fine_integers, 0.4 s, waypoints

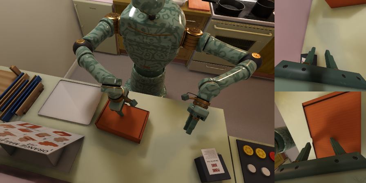R 622 -12 87, -12 16 -98, 99 -3 -13, 65. L 645 306 96, 74 -16 -65, -67 -9 -74, 33. Base. Camera 928 125 711, -56 -13 -82, -28 96 4
62160,-1236,8706,-21170,-20429,-291,6527,64464,30562,9557,-17869,17579,-9792,3328,0,0,0

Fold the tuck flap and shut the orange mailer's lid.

62194,-1120,10367,-22376,-18200,-800,6541,63600,35005,9288,-15709,15231,-10628,3328,1,1,2
